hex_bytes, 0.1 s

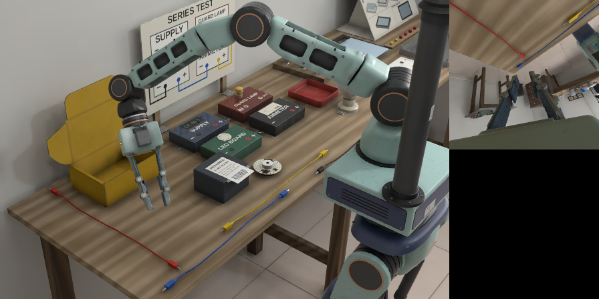R -161 934 1229, 28 76 -59, 93 -5 37, 30. Base. Camera 1090, 0 54 84, 100 0 0

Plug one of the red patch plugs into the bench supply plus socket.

8257CE89377D811745C86800800800
